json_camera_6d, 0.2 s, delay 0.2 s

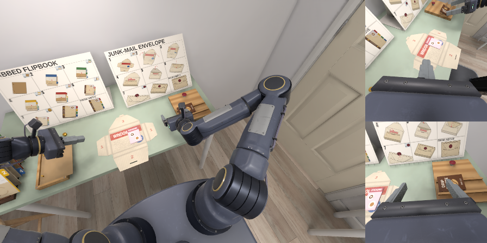R -43 -39 773, -35 -38 86, 92 -33 23, 104. L -413 71 637, 56 -6 82, 68 60 -42, 0. Base. Camera 701, 0 -57 -82
{"right": {"position": [-0.043, -0.039, 0.773], "rotation": [-0.194, -0.865, -0.462, 0.917, -0.328, 0.228], "gripper": 0.104}, "left": {"position": [-0.413, 0.071, 0.637], "rotation": [0.468, -0.798, -0.379, 0.682, 0.599, -0.420], "gripper": 0.000}, "base": [0.000, 0.000, 0.000]}

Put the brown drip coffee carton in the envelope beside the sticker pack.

{"right": {"position": [0.030, -0.064, 0.785], "rotation": [-0.188, -0.852, -0.489, 0.913, -0.335, 0.232], "gripper": 0.104}, "left": {"position": [-0.412, 0.071, 0.637], "rotation": [0.468, -0.799, -0.378, 0.683, 0.598, -0.419], "gripper": 0.000}, "base": [0.000, 0.000, 0.000]}
